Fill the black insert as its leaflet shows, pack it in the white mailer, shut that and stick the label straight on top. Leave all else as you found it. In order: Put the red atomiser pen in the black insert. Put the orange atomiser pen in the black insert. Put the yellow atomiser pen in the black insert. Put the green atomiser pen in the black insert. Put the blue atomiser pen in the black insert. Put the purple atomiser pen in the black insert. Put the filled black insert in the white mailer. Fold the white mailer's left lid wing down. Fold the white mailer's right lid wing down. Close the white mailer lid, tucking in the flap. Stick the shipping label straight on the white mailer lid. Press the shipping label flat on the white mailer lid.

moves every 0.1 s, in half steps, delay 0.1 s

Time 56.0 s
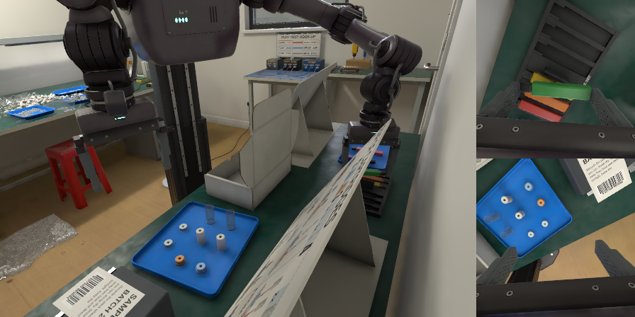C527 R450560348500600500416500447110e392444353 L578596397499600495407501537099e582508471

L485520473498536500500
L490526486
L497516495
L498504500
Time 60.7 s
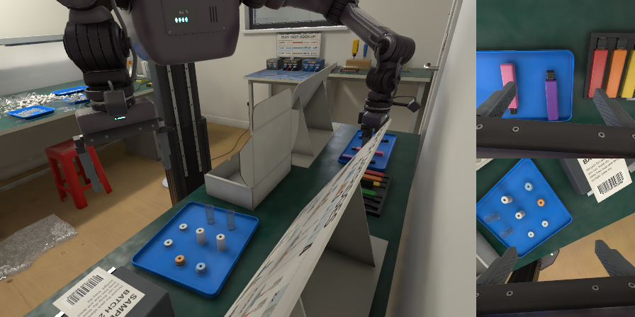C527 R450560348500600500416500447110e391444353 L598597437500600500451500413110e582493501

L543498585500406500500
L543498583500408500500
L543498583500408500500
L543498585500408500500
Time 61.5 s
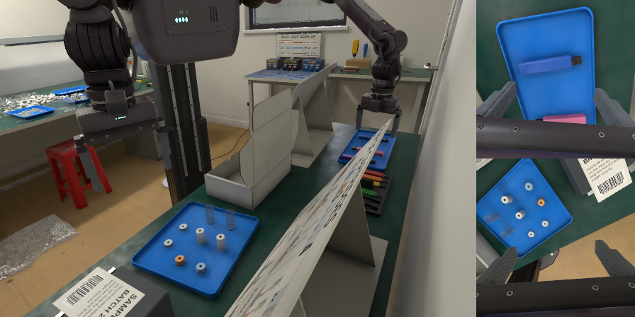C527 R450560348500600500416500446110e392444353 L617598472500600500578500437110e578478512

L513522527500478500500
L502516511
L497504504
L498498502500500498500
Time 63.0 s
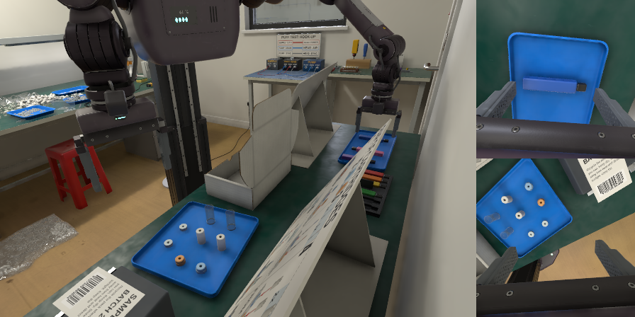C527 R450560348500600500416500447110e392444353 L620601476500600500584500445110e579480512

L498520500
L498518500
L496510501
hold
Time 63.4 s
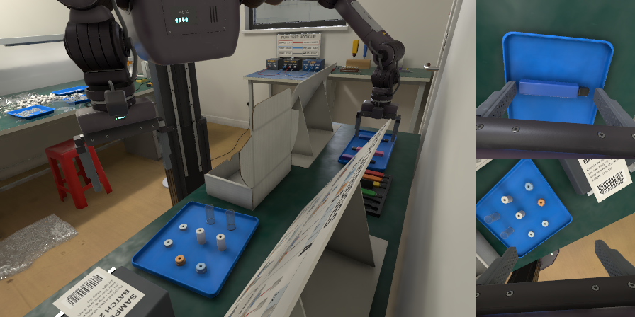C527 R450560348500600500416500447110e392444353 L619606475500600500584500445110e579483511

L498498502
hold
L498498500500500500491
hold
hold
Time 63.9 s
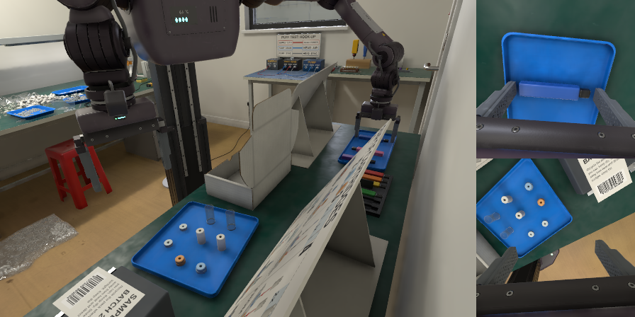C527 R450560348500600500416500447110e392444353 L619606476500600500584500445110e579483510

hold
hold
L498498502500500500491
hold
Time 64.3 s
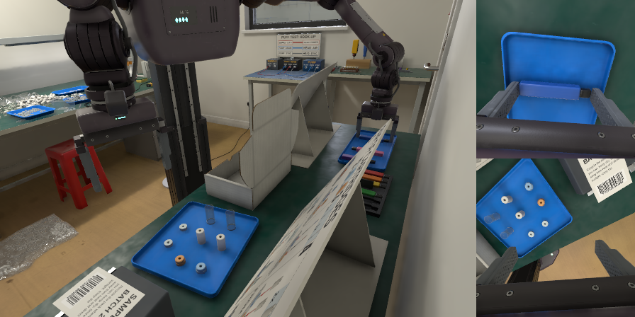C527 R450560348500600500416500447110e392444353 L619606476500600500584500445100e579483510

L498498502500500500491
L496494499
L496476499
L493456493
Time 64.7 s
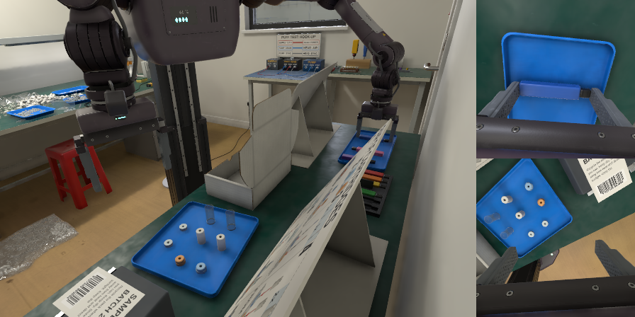C527 R450560348500600500416500447110e392444353 L619605475500600500584500445099e579482511

L482450468
L465456438
L449474413500502502500
L440490395498502502500
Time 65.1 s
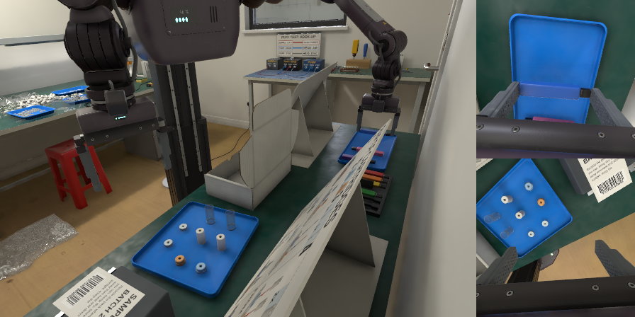C527 R450560348500600500416500447110e392444353 L614596466500600500584500445099e579480511

L438498388
L438498388
L436498388498502502500
L437498390
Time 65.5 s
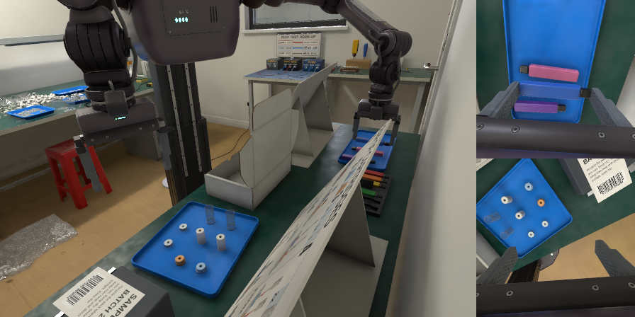C527 R450560348500600500416500446110e392444352 L600596441499600498583500445099e581493503

L438498388498500500500e510560427
L438500388498500500500
L438498388498502500500
L435498390498502502500e498544404
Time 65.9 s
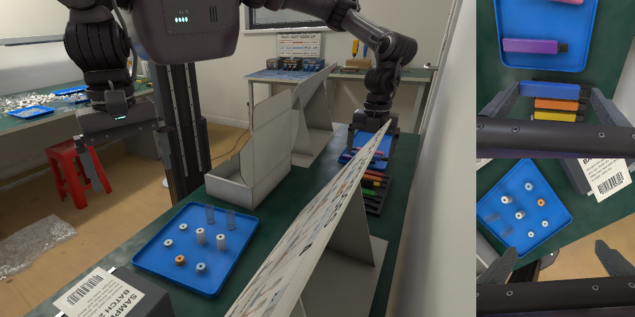C527 R450560348500600500416500446110e392444353 L587596416499600497583499444099e582506485

L438498395e499520398
L443500402498500500500e499502400
L456504422e495498418
L468510443498502500500e489506439
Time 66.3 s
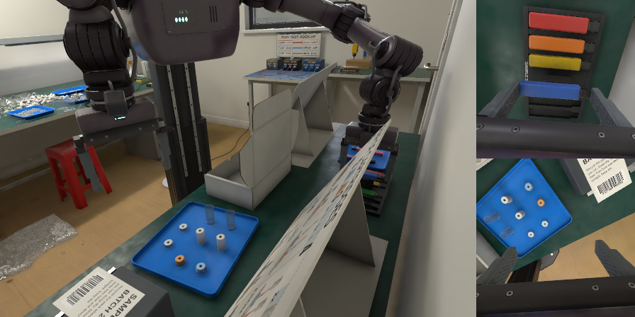C527 R450561348500600500416500447110e392444353 L574596393498600496582499443099e582508465

L480520468
L490528486498500500500
L496520497
hold
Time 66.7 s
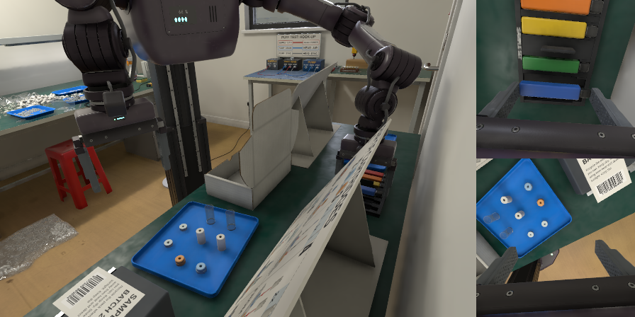C527 R450561348500600500416500446110e391444353 L570601386498600495582498443099e580510460

hold
hold
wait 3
L501498504
hold
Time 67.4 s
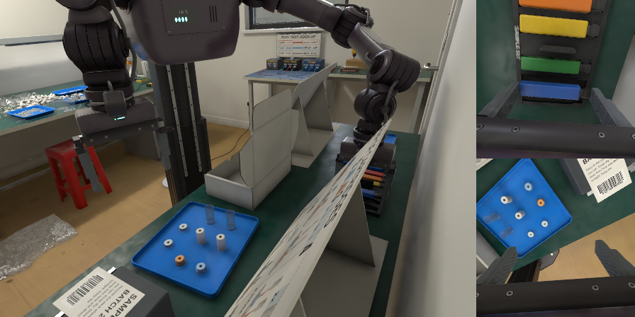C527 R450561348500600500416500447110e392444353 L571601386499600495582498443099e580510460

hold
hold
L497512504
L497522504
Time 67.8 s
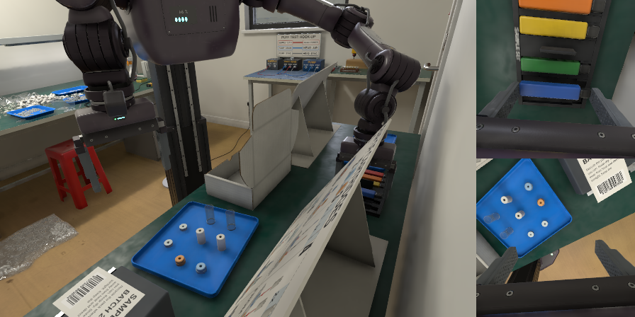C527 R450561348500600500416500446110e392444353 L571602387498600495582498443099e580511460

L497516504
L497504504
L499502506
L499502506
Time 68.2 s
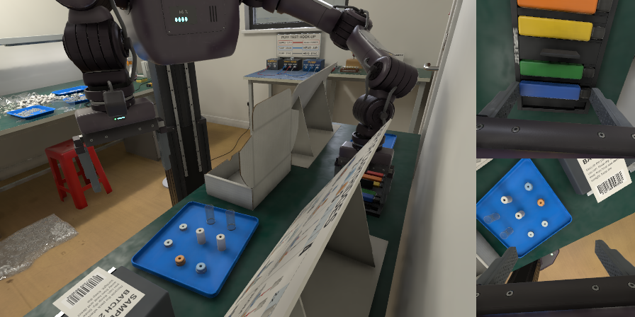C527 R450561348500600500416500446110e392444353 L570605387498600495582499443099e579512460

L499502506
L497502506
L497504506506500499500
L500504502511500496500
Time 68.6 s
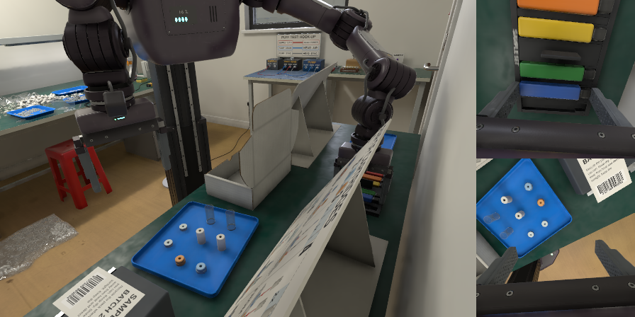C527 R450561348500600500416500446110e392444353 L570606388499600497582499443099e579512460

hold
hold
L500498502500500500500
hold
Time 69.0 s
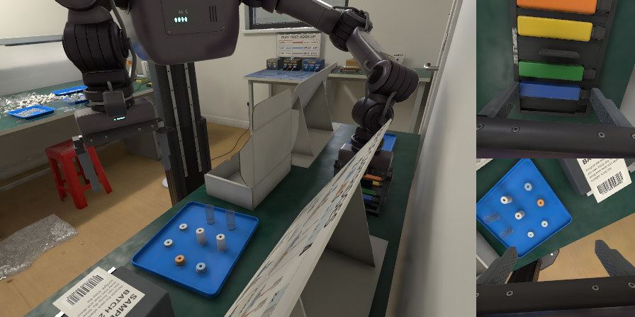C527 R450561348500600500416500446110e392444353 L570606388500600500582500443099e578512457

hold
L498498502500500500511
hold
hold
hold
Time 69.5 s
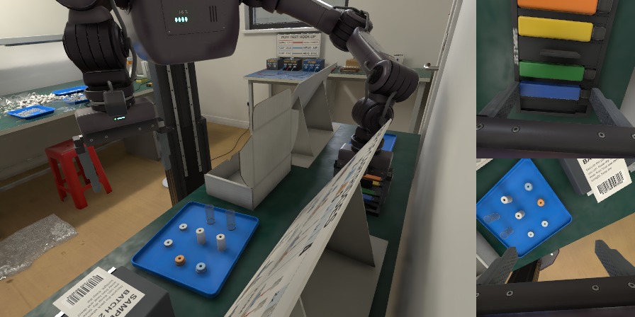C527 R450561348500600500416500446110e392444353 L570606388500600500582500443099e578512457

hold
hold
L500496502
L501476504
L504458513e515474507
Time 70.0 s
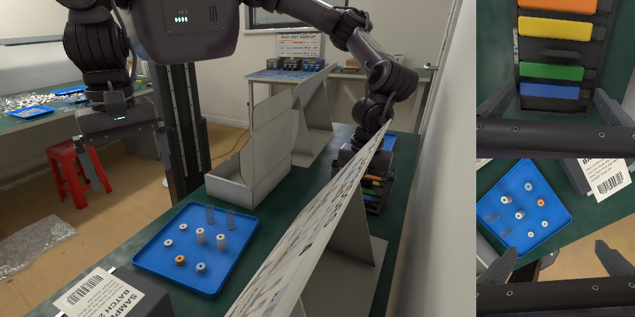C527 R450561348500600500416500447110e392444353 L570605388500600500582500443110e579511457

L516458544e526462535
L530468579500498500500e528464568
L539484605500496500500
L545494618500496500500
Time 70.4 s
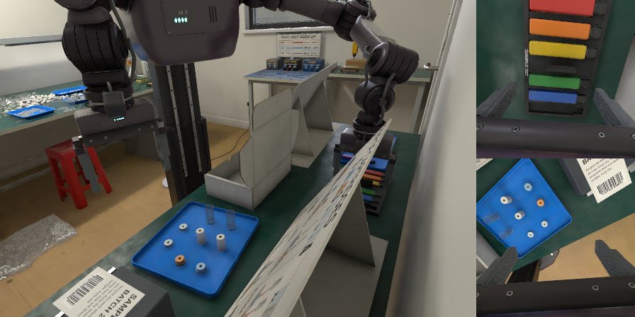C527 R450561348500600500416500446110e391444353 L575597400500600500583500444110e584503472

L547498619500496502500
L547500619500496502500
L541502607500496500500
L536504592
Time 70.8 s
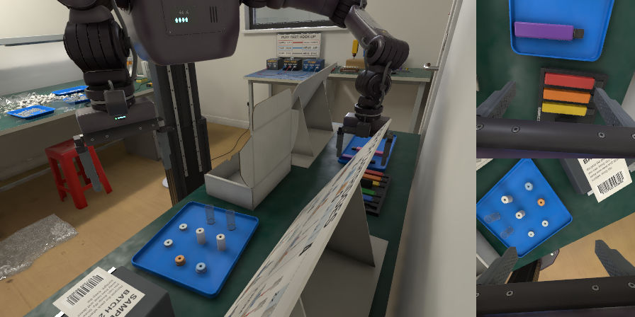C527 R450560348500600500416500447110e391444353 L586597426500600500584500446110e584494495

L523514563
L511526537
L505518517
L501504504
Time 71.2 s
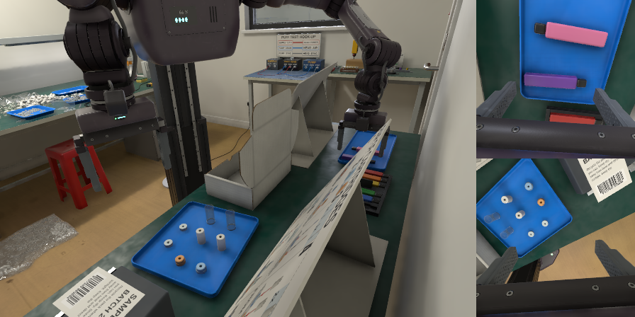C527 R450560348500600500416500447110e392444353 L590601438500600500585500447110e583491500

hold
hold
L498498502
hold
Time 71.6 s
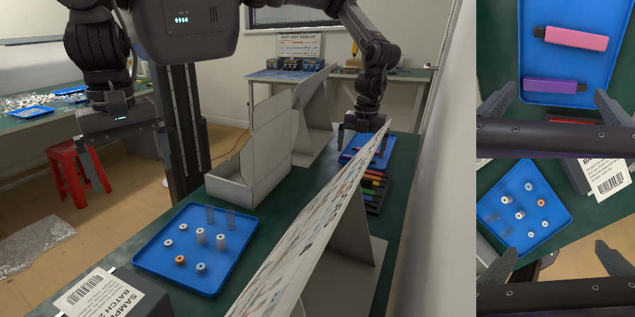C527 R450560348500600500416500446110e392444353 L591601438500600500585500447110e583491500

L498504502
L498512500
L496518499500498500500
L496520501
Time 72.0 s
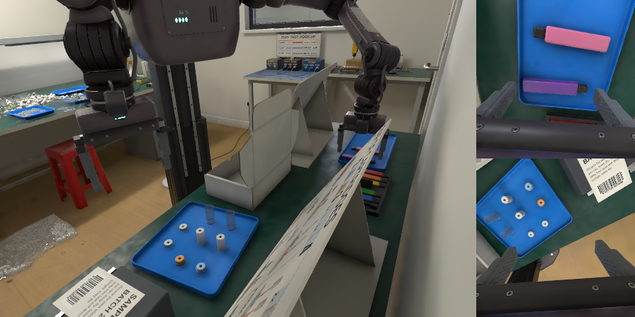C527 R450560348500600500416500447110e392444353 L591603438500600500585500447110e583493499

L498514502
hold
L500500500
hold
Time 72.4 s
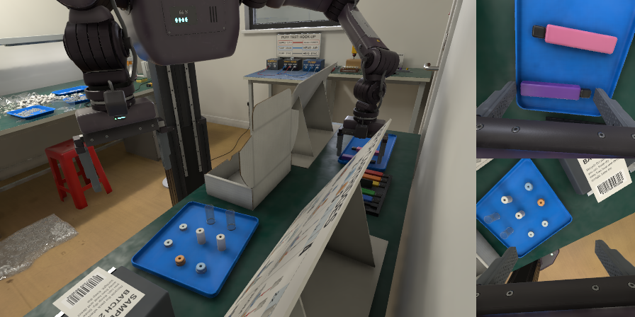C527 R450560348500600500416500447110e392444353 L590606438500600500585500448110e583494499

hold
L500500500500500500491
hold
hold
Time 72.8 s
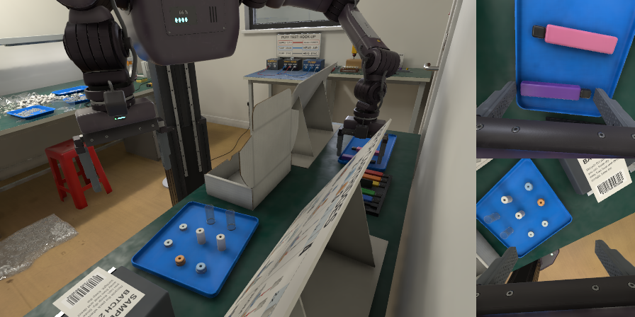C527 R450561348500600500416500447110e392444353 L590606438499600501585501448110e583494498

hold
L498500500498500498500
L498500500498500498491
hold
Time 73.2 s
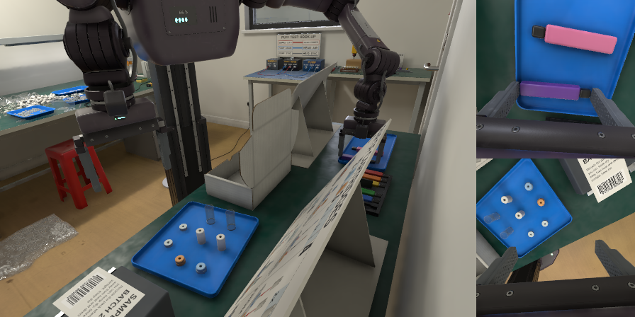C527 R450560348500600500416500446110e392444353 L590606438500600500585500448099e583494499

hold
L498488500
L498466498500500500491
L490454480
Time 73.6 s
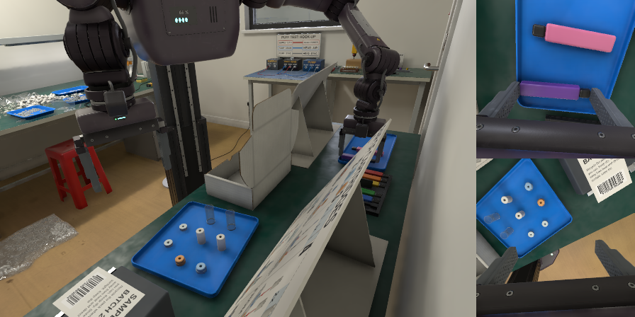C527 R450561348500600500416500447110e392444353 L591603438500600500585500448099e583492499

L475454448498502500500
L463468418498504500500
L455484396498502502500
L451496383498502502500
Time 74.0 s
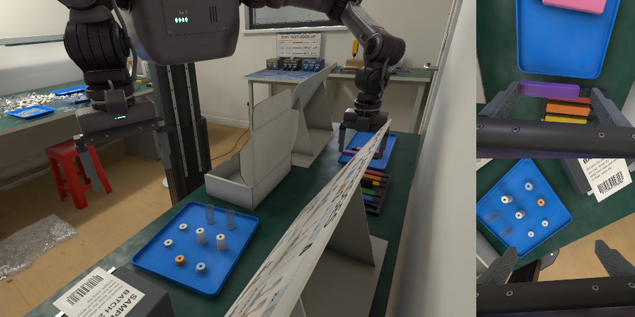C527 R450560348500600500415500447110e392444353 L583596421499600498584500446099e584497490

L449498381498504502500
L449498382496504499500
L450498387496502499500
L455500402498502502500e482520403
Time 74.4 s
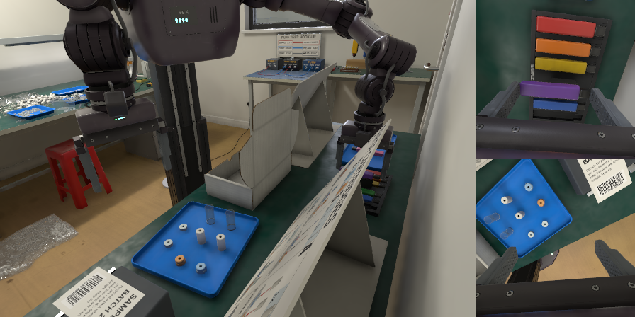C527 R450561348500600500416500446110e392444353 L572596394498600497583499444099e583507467

L465504424498502502500
L477514447496502499500
L487526473
L494524491
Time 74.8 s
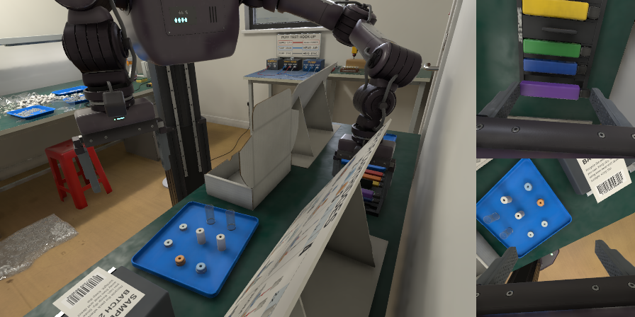C527 R450561348500600500416500447110e391444353 L567599381498600495582499443099e579510455

hold
hold
L500498502
hold
L497504504
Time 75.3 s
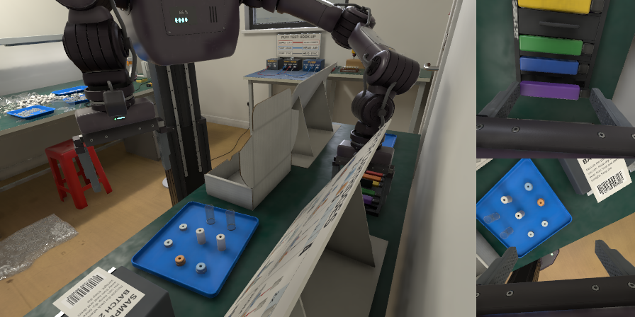C527 R450561348500600500416500447110e391444353 L567601381498600495582499443099e578510454

L497516506
L497520507
hold
L499504506
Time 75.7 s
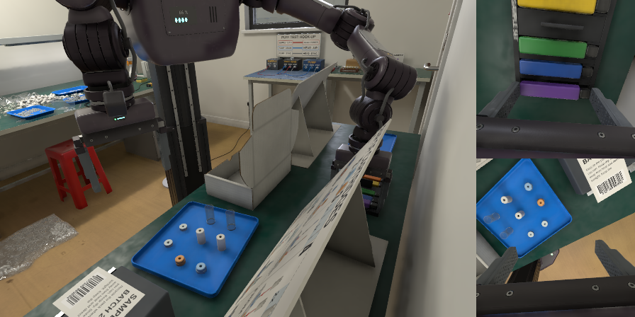C527 R450561348500600500416500447110e391444353 L566604382498600495582499443099e578511455

L499502506
L499502508
L499504508
L499506506504500499500
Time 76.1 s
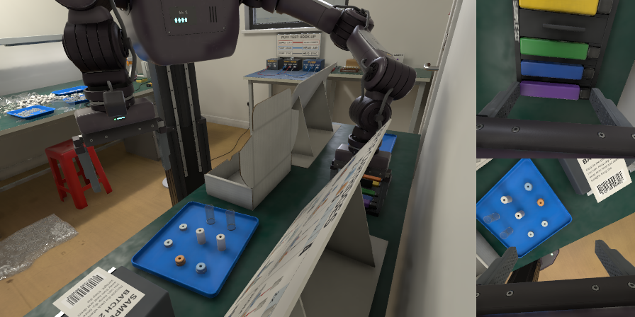C527 R450561348500600500416500447110e391444353 L566604382498600495582499443099e578511455

L499510506509502496500
L499512504509502496500
L499512504505500497500
hold
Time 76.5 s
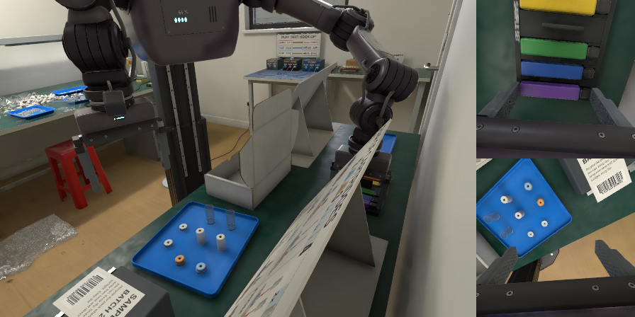C527 R449561348500600500416500446110e392444353 L566604382499600499582500443099e577512452

hold
L499502504498500500500
L500492502496500501500
L500482500496500501500
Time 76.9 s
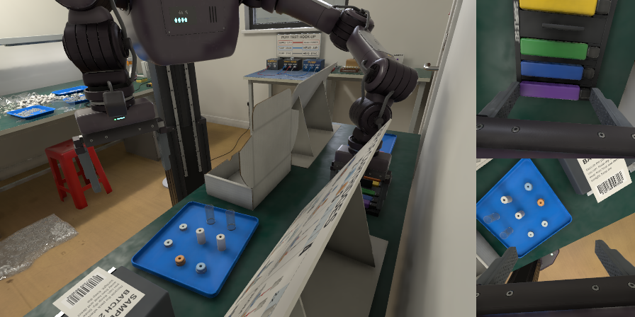C527 R450561348500600500416500446110e392444353 L566604382499600498582500443099e577512453

L500476500493500503500
L500484502
L500494502
hold
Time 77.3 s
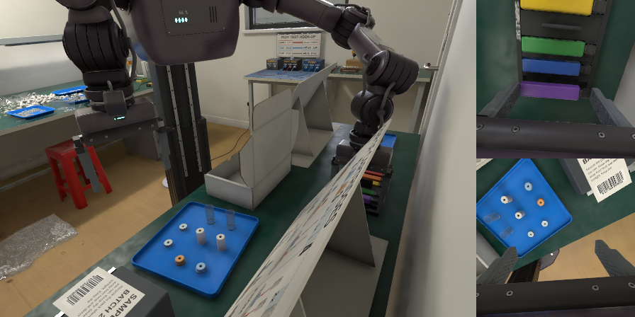C527 R450560348500600500416500447110e391444353 L566601382498600495582499443099e579511455

hold
L500510502
L500520502
L499516504
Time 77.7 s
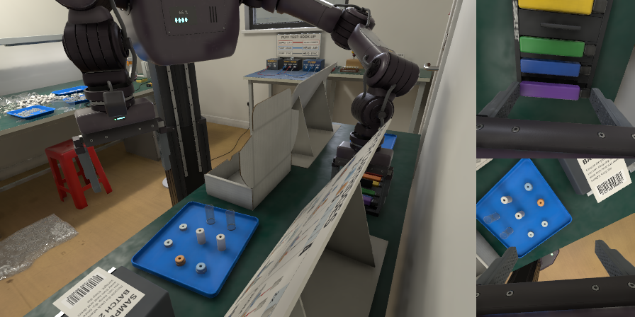C527 R450561348500600500416500446110e391444353 L566603382497600495582500443099e578511455

L499506504
L499502506
L499502508
L499504508
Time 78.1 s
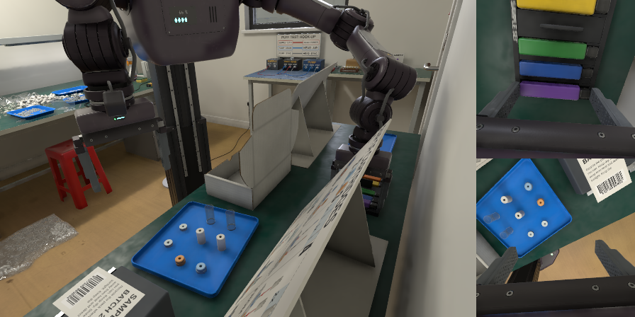C527 R450561348500600500416500447110e391444353 L566604382498600495582499443099e578512455

L499504506502500500500
L499504504507500497500
L500506502509500496500
L498504500507500497500
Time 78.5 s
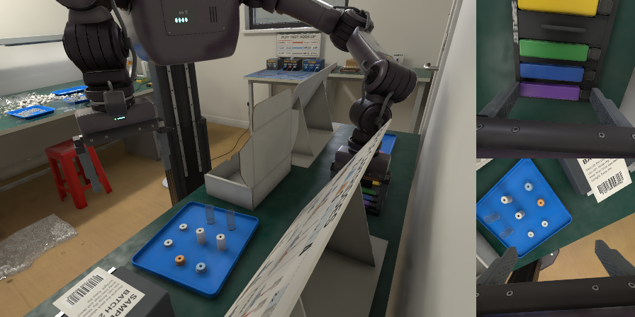C527 R450561348500600500416500446110e391444353 L566606382499600499582500443099e577512452

hold
hold
L500500502500500500510
L500500502500500500509
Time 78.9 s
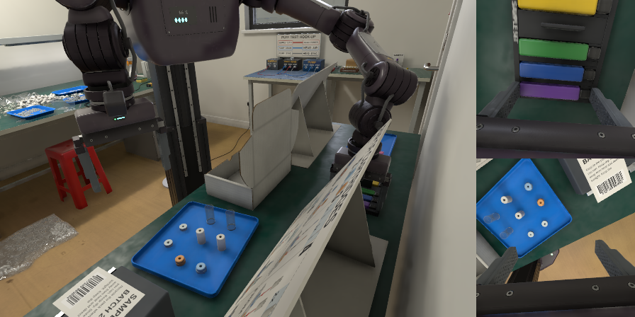C527 R450561348500600500416500446110e391444353 L566606382500600500582500443099e576512451

hold
hold
L500496502
L499476504
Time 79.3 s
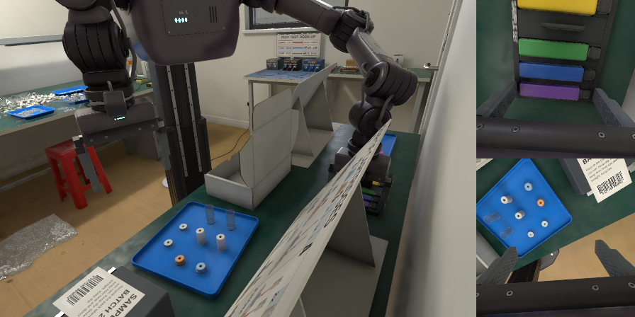C527 R450561348500600500416500447110e391444353 L566606382500600501582500443108e576512451

L503458507500494500500e514472501
L509460516500464500500e519464506
L516472523500432500500e517472516
L521486530500416500500e512490525
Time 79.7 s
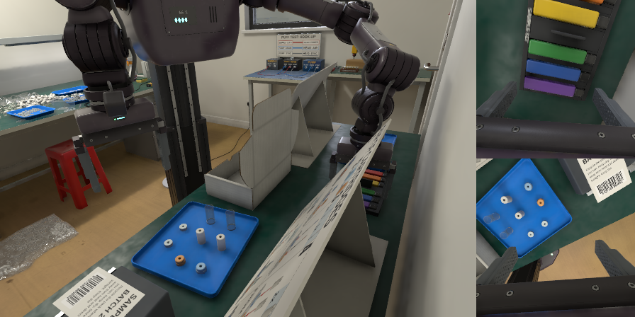C527 R450561348500600500416500446110e391444353 L568598385500600500594500467108e580506454

L522496535500410500500e506502532
L524500537500408500500
L522500535500408500500
L522500535500410500500
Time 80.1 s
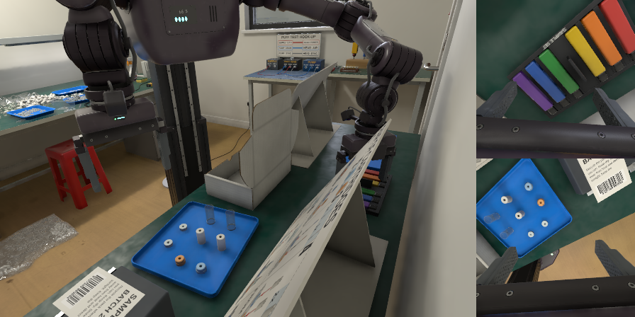C527 R450561348500600500416500447110e392444353 L574598392500600500593500536108e582507462

L522500533500414500500
L517500528500428500500
L512500521500446500500
L508500512500470500500
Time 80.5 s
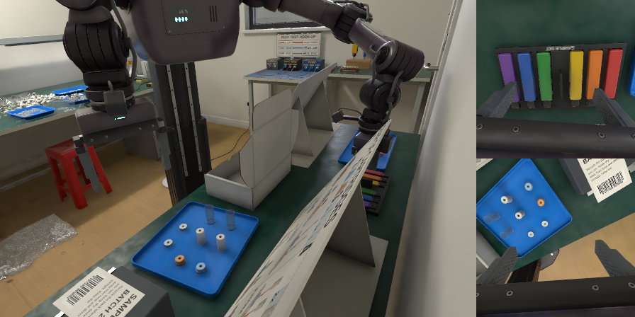C527 R450560348500600500416500447110e392444353 L578598398500600500560500580108e582508469

hold
L498498502
hold
L500500502500500500460
L499512504500500500460
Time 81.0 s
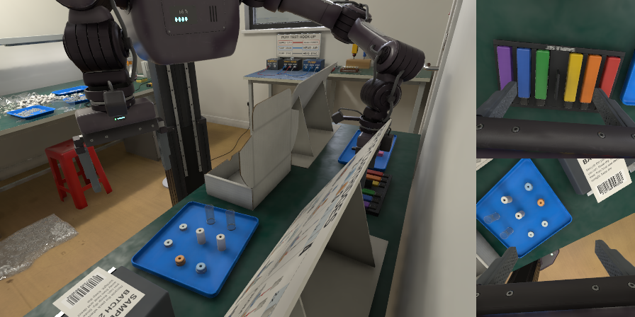C527 R450561348500600500416500447110e392444352 L578598399500600500557500582108e582508469

L499522506500502500460
L499524504
L498520502
L498512502500500498460
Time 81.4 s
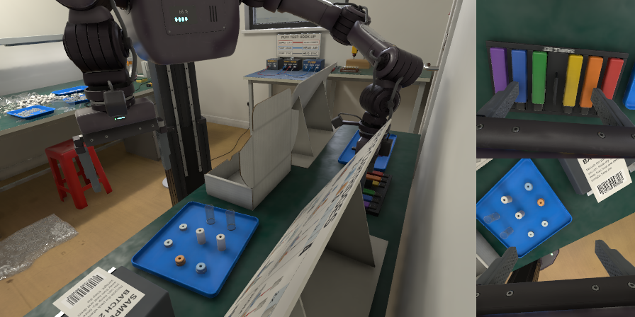C527 R450561348500600500416500446110e392444352 L578603399499600500557500582088e581510469

L500502502498500498460
L500498502498500500460
L500498502500500500460
L500498502500500500460
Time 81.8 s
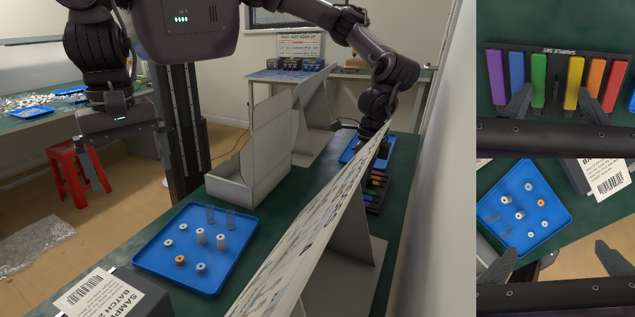C527 R450561348500600500416500446110e392444352 L578604399500600500557500582050e581510469

L498498502500500500472
hold
hold
hold
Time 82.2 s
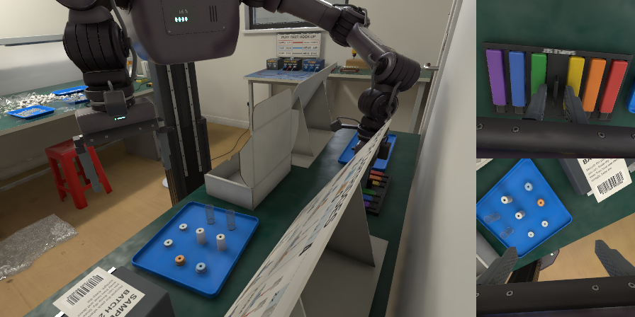C527 R450561348500600500416500447110e392444352 L578604399500600500558500582015e581510469

L500498500500500500485
hold
hold
hold
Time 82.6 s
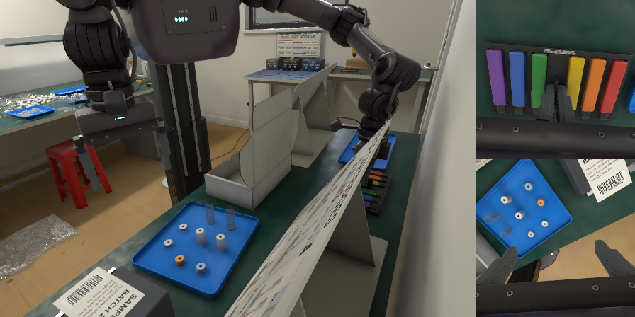C527 R450561348500600500416500446110e392444352 L578604399500600500558500582003e581510469

L500496502
L500478502
L498456502e510480500
L498442500e513470498
L496436501e515462497
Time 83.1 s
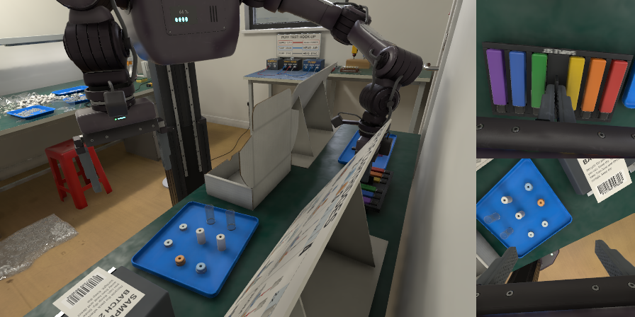C527 R450561348500600500416500446110e391444353 L578598399500600500558500582003e583506470

L490426500500504500500e518450493
L484416497500510500500e518440489
L480406496500512500500e516432489
L478400498502514500500e513430486
